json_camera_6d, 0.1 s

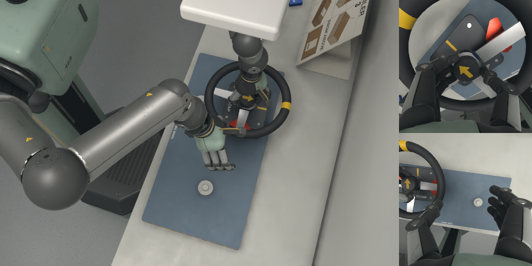R 68 38 1074, 39 35 85, -9 93 -35, 89, tips 0 -54 145, 23 53 147, 0 52 147, -23 53 147. L 151 -109 1247, 6 35 93, -89 44 -11, 50, tips 0 36 145, 23 -21 146, 0 -32 147, -23 -23 146. Base. Camera 1283, -5 -36 -93
{"right": {"position": [0.068, 0.038, 1.074], "rotation": [0.917, -0.060, -0.395, -0.089, 0.934, -0.346], "gripper": 0.089, "thumb": [0.000, -0.054, 0.145], "index": [0.023, 0.053, 0.147], "middle": [0.000, 0.052, 0.147], "ring": [-0.023, 0.053, 0.147]}, "left": {"position": [0.151, -0.109, 1.247], "rotation": [0.451, 0.825, -0.340, -0.890, 0.441, -0.110], "gripper": 0.050, "thumb": [0.000, 0.036, 0.145], "index": [0.023, -0.021, 0.146], "middle": [0.000, -0.032, 0.147], "ring": [-0.023, -0.023, 0.146]}, "base": [0.000, 0.000, 0.000]}

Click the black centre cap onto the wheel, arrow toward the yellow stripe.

{"right": {"position": [0.067, 0.038, 1.074], "rotation": [0.917, -0.059, -0.395, -0.089, 0.934, -0.346], "gripper": 0.089, "thumb": [0.000, -0.054, 0.145], "index": [0.023, 0.052, 0.146], "middle": [0.000, 0.052, 0.147], "ring": [-0.023, 0.053, 0.147]}, "left": {"position": [0.150, -0.112, 1.242], "rotation": [0.459, 0.820, -0.341, -0.887, 0.449, -0.113], "gripper": 0.050, "thumb": [0.000, 0.036, 0.144], "index": [0.023, -0.021, 0.146], "middle": [0.000, -0.031, 0.147], "ring": [-0.023, -0.023, 0.146]}, "base": [0.000, 0.000, 0.000]}
